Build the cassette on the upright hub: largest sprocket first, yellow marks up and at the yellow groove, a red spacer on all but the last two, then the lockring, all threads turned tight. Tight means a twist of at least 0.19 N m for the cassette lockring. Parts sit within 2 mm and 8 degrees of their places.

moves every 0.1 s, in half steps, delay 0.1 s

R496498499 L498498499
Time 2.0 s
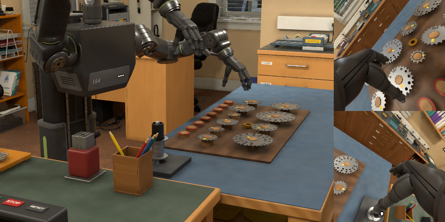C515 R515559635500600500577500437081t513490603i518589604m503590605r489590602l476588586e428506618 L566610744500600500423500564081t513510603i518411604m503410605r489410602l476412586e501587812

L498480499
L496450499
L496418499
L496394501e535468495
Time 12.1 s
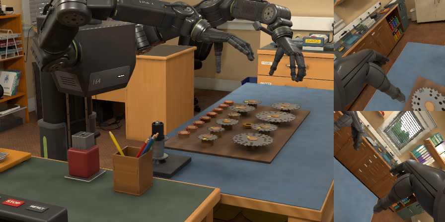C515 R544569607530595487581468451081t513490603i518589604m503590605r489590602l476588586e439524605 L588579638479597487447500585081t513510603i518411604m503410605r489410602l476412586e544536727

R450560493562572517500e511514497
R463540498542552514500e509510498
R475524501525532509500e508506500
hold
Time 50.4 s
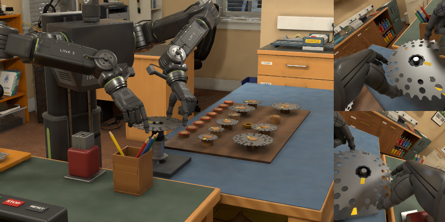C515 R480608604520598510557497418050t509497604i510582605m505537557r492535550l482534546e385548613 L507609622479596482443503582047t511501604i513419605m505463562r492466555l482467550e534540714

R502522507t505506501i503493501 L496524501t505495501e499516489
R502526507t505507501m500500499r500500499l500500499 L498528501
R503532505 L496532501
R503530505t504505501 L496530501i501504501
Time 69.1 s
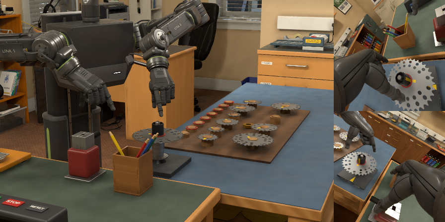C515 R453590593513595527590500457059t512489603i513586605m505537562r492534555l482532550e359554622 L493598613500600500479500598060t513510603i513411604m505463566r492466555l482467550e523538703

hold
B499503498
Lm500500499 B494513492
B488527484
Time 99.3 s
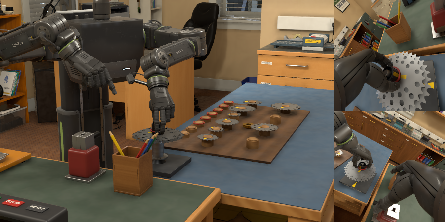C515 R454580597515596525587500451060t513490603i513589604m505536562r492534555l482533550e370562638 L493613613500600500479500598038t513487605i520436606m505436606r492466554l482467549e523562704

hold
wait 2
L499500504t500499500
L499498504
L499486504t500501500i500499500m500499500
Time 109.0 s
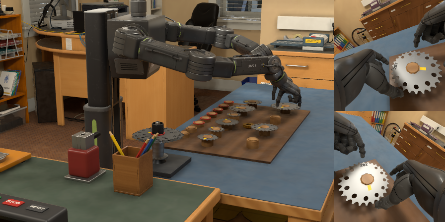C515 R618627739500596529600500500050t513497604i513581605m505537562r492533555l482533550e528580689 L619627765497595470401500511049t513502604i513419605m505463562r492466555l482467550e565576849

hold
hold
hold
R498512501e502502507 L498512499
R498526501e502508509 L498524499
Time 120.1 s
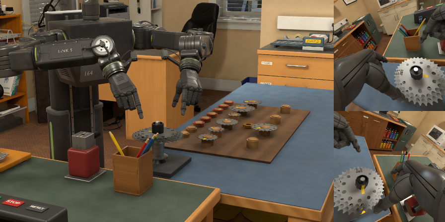C515 R478598608527596509533499406060t512489603i513588604m505536562r492533555l482533550e383565631 L509598617469595491476501597061t513510603i513411604m505463562r492466556l482467550e530565718

L503500505
R501498504
hold
hold
hold
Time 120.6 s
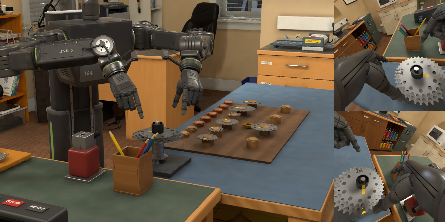C515 R478598608527596509533499406060t512489603i513588604m505536562r492533555l482533550e383565631 L509599617469595491476501597061t513510603i513411604m505463562r492466556l482467550e530565718

L499498504
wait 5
Li501500500m500500501
Li503500500m499499513
Li505500500m499487531
Li506498500m499460540
Lm501450529
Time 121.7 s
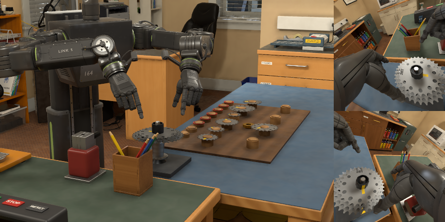C515 R478598608527596509533499406060t512489603i513588604m505536562r492533555l482533550e383565631 L509599617469595491476501597059t513510603i515414605m504463576r492466556l482467550e530565718

Lm501463512
Lm501479501
hold
hold
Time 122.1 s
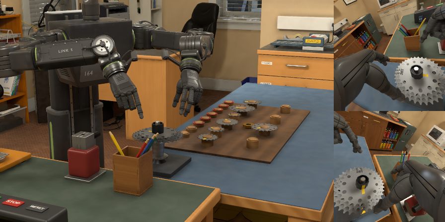C515 R478598608527596509533499406060t512489603i513588604m505536562r492533555l482533550e383565631 L509599617469595491476501597081t513510603i520411604m505415606r492466556l482467550e530565718

hold
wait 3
R499498502 L502500509501502498500t500498501i500501500m500501500
R492492498498494499500 L506506531501512496500t500490501i500506501m500506500
R485486496498488499500 L511514557502524494500t500484501i500511501m500512500
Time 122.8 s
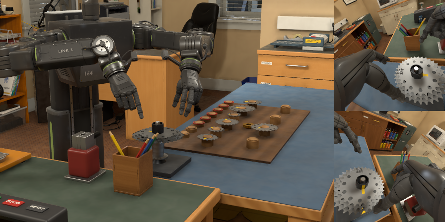C515 R478598608527596509534499406060t512489603i513588604m505536562r492533555l482533550e382565632 L509599618470595492478501597081t513508604i520415606m505412605r492466556l482467550e531565719

R479482492500482500500 L517522583500534492500t500489501i500509500m500511500
R477480492500478500500 L519526596501540490500m500511500
R477480492500478500500 L522528603501544490500t500498499i500506499m500505500
R475478491500478500500 L523530606501546490500t500498498i500502500m500505500
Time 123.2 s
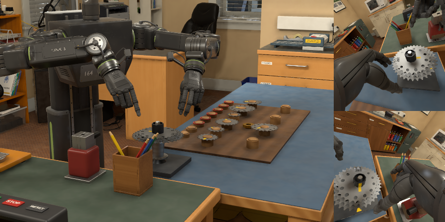C515 R475596607526596511542499409060t512489603i513588604m505536562r492533555l482533550e379564632 L512602630473596497494502600059t513496606i519424606m505424605r492466556l482467550e537568726

R475478491500478500500 L523530606501546490500t500501499i500503500
R474478489500478500500 L522530608501546490500t500498500
R476478489500478500500 L521530607501546490500t500497500i500502500m500502500r500500499e533514575
R474478489500478500500 L521530607501546490500t500499500i501500500m500501500r499500500e530514581
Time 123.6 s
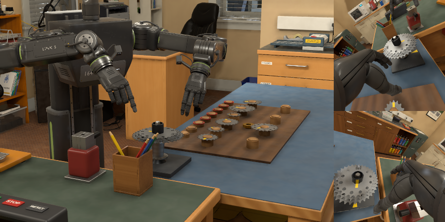C515 R471592605524596514554499416060t512489603i513588604m505536562r492533555l482533550e374563633 L516608648480598503521501598054t513494605i519428606m505428605r492466556l482467550e546573742

R475478491500478500500 L521530607499546489500t500497500i500501500m500502500
R474480491500478500500 L521530607498546491500t500492499i500504499m500505499r500500498l501500499
R474480489502478501500 L522530608498544491500t500500499i500500499m500499500r501500500l501500500
R476478489502478501500 L522532608498544491500t500502500i500499500m500498500
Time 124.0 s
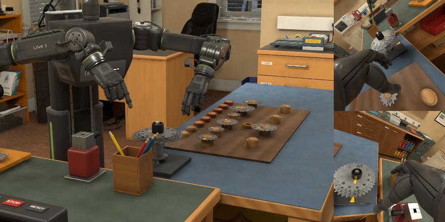C515 R467589603522596517563499422060t512489603i513588604m505536562r492533555l482533550e371563634 L519612662486599505542501591046t513489604i520430605m505431605r492466555l482467549e549575752

R476478489500478500500 L522532608496546491500r500500501l500500501
R475478491501478498500 L521530607496546493500
R474478491501478498500 L521530607496546493500
R474478491500478500500 L521530607494546492500
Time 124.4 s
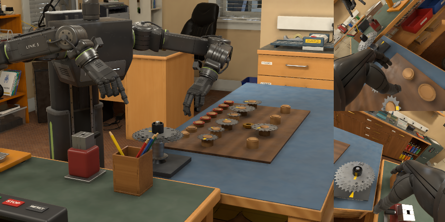C515 R463586601520596521573500432060t512489603i513588604m505536562r492533555l482533550e369563635 L523618681493600505565501576052t513493605i520428605m505428605r492467555l482467550e551578769

R474480489500478500500 L522532608494546492500
R476478489500476500500 L521532607494544492500
R476478489500478500500 L520534603493542494500
R475480491500478500500 L518534594495540495500
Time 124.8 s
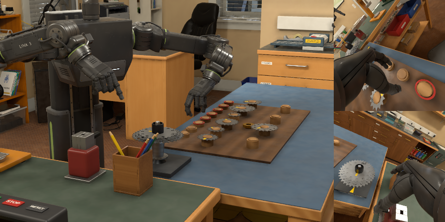C515 R459583599518596523580500440060t512489603i513588604m505536562r492533555l482533550e368562635 L527622695498600502579500561052t513493605i520428605m505428605r492467556l482467550e551578779

R475480491500480500500 L514536576497532497500
R479482492500480500500 L509536556497524497500
R485486494 L506528533
L504516518
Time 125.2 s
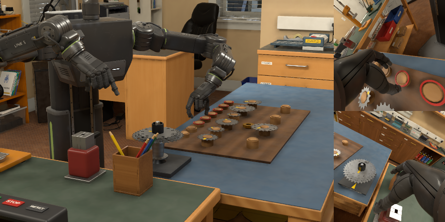C515 R456580598515596525586500449060t512489603i513588604m505536562r492533555l482533550e368562635 L529628707500600500588500547052t513493605i520428605m505428605r492467556l482467550e550578788

R496496501 Le501496498
hold
hold
hold
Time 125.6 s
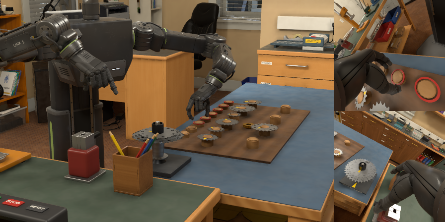C515 R455580598514596525587500451060t512489603i513588604m505536562r492533555l482533550e368562635 L530629708501600500589500545052t513493605i520428605m505428605r492467556l482467550e549578790

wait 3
L498500499
R498500501 L496500499
hold
hold
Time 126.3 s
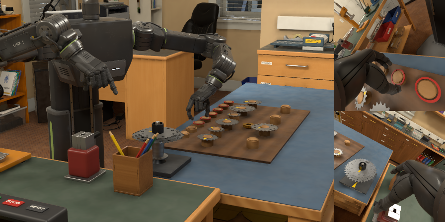C515 R455580598514596525587500451060t512489603i513588604m505536562r492533555l482533550e368562635 L529629708501600500589500545052t513493605i520428605m505428605r492467556l482467550e549578789

hold
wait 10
L499512502
L499524502502500501500
L499530502
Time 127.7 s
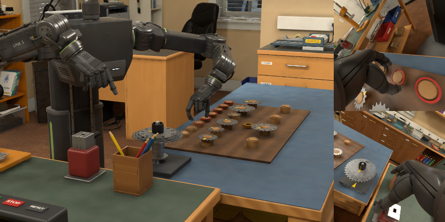C515 R455580597514596525587500451060t512489603i513588604m505536562r492533555l482533550e368562635 L529630708501600500589500545052t513493605i520428605m505428605r492467556l482467550e549578789

L499528502
L499520504
hold
hold
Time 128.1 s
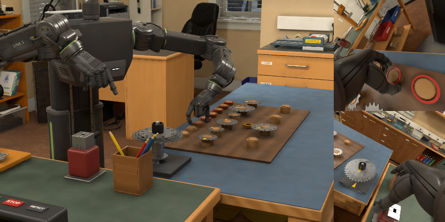C515 R455580597514596525587500451060t512489603i513588604m505536562r492533555l482533550e368562635 L529635708500600501589500545052t513493605i520428605m505428605r492467556l482467550e549580789

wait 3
Lt500499500m500501500
Lt500495500i500506500m500505500
Li500510500
Lt500495500i500504500m500505500
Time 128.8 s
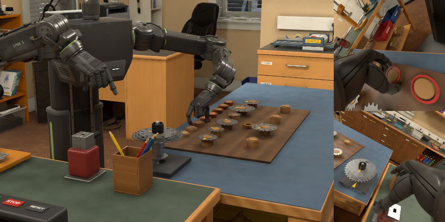C515 R455580597514596525587500451060t512489603i513588604m505536562r492533555l482533550e368562635 L529635708500600501589499545047t513491605i520431606m505431605r492467556l482467550e549580789

Lt500496500i500505500m500505500
Lt500496500m500505500
Lt500496500
Lt500499500i500501500m500499500
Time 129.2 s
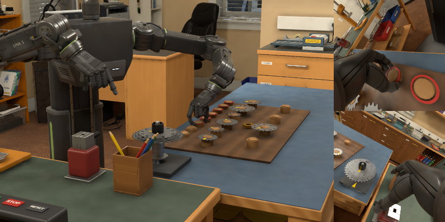C515 R455580597514596525587500451060t512489603i513588604m505536562r492533555l482533550e368562635 L529635708500600501589499545038t513487605i520436606m505436605r492467556l482467550e549580789

Lr500500499l500500499
Lm500499500
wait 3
L500496500
L498490499t500498500i500502500m500502500
L498478499
L495466495500498500500
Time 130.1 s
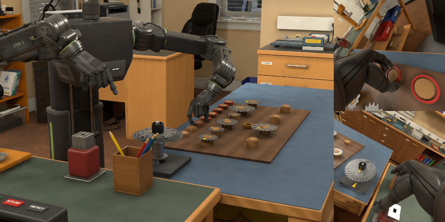C515 R455580597514596525587500451060t512489603i513588604m505536562r492533555l482533550e368562635 L529634708500600501589499545038t512487605i520437606m505436605r492467555l482467549e549580789

L490458476500490500500
L480456451500480500500
L469454425500470500500t501498500
L462450405498462501500e511496430
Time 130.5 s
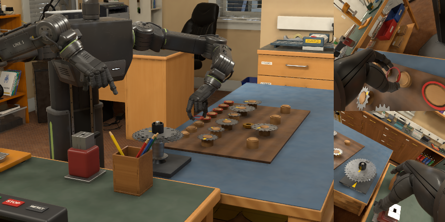C515 R455580598514596525587500451060t512489603i513588604m505536562r492533555l482533550e368562635 L528628703500600501586499551038t512487605i520437606m505437606r492467555l482467549e550579787

L457448393498458501500
L456446388498454499500
L454446386498454499500
L454446386498454499500
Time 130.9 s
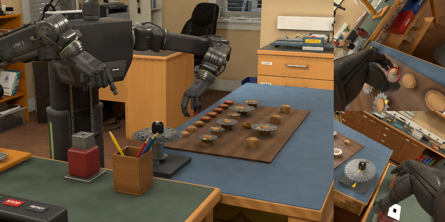C515 R455580597514596525587500451060t512489603i513588604m505536562r492533555l482533550e368562635 L521620686500600501572499569038t513487605i520437606m505437606r492467555l482467549e551578775

L452446385498454501500
L454446386498452501500
L452446385498452499500e481470393
L455446384498452499500
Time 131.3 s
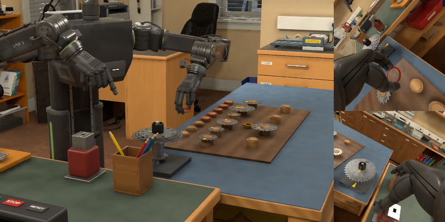C515 R455580597514596525587500451060t512489603i513588604m505536562r492533555l482533550e368562635 L514612668499600501553499585038t513487605i520437606m505437606r492467555l482467549e550576759

L455446384496454499500
R499498502 L454446386496454499500
L454450386496454499500
L454456386498452499500
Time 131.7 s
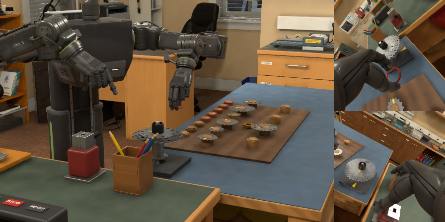C515 R455580597514596525587500451060t512489603i513588604m505536562r492533555l482533550e368562635 L507604649499600501530499595038t513487605i520437606m505437606r492467555l482467549e545571741

L454466386498452499500
L454474386498452499500e417470392
L456484388498454499500e409470399
Re502494501 L457492391497454497500
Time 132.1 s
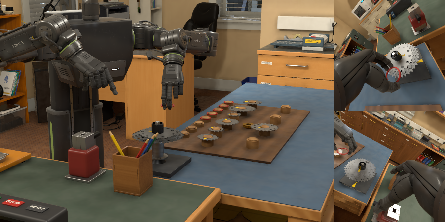C515 R455580597514596525587500451060t512489603i513588604m505536562r492533555l482533550e368562635 L500599631499600501505499600038t513487605i520437606m505437606r492467555l482467549e535566724

L462506403497460497500
L468518421497466497500
L479532449496476499500
L489538472
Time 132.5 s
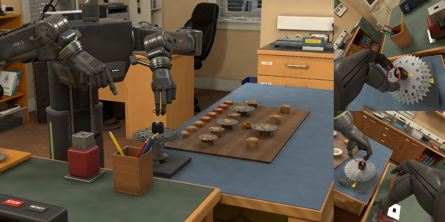C515 R455580597514596525587500451060t512489603i513588604m505536562r492533555l482533550e368561635 L494600615499600501484499599038t513487605i520437606m505437606r492467555l482467549e520563710

L496530491498494499500
Lt499498499
L501508502
hold
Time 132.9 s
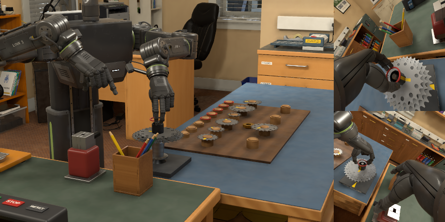C515 R455580597514596525587500451060t512489603i513588604m505536562r492533555l482533550e368561635 L493604613499600500480500598038t512487604i520437606m505437606r492467555l482467549e516565707

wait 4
L501498504
L503498505
hold
hold
L501498504t501498500
hold
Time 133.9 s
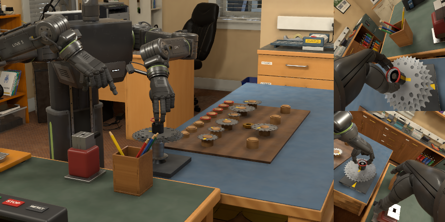C515 R455580597514596525587500451060t512489603i513588604m505536562r492533555l482533550e368561635 L493605613499600500480500598038t512487604i520437606m505437606r492467555l482467549e516565707

hold
hold
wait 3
L499500504
L501504504
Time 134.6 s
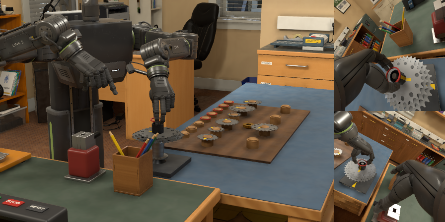C515 R455580597514596525587500451060t512489603i513588604m505536562r492533555l482533550e368561635 L493605613499600500480500598038t513487604i520437606m505437606r492467555l482467549e516565707

L501508504
L501510502
L499510502
L499510504
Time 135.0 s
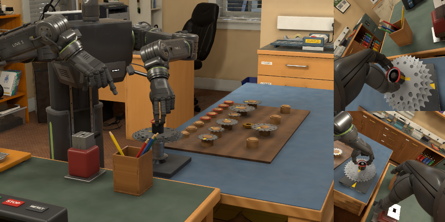C515 R455580597514596525587500451060t512489603i513588604m505536562r492533555l482533550e368561635 L493606613499600500480500598038t513487604i520437606m505437606r492467555l482467549e516566707

L499514504
L501516504
L501520504
L501524504
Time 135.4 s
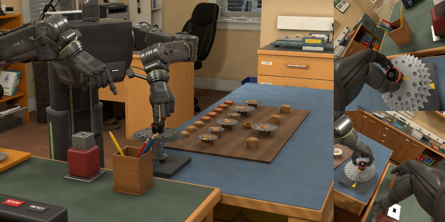C515 R455580597514596525587500451060t512489603i513588604m505536562r492533555l482533550e368561635 L493609613499600500480500598038t513487604i520437606m505437606r492467555l482467549e516568707

L499522504
L499518502t500498500i500501499r500499499
L499512502t500498500m500501499
Li500499500m500501500r500500501l500500501
